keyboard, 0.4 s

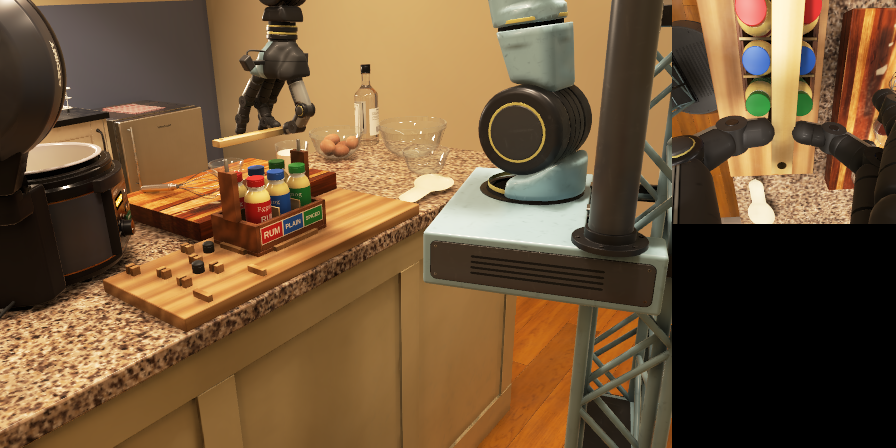R -121 238 1205, -8 100 -2, -72 -4 69, 16, tips 0 -21 157, 30 95 176, 0 18 159, -30 94 176. Camera 470, -2 34 94, 100 5 0

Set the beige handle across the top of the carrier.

> d1 f25 s1 q2 l1 x15
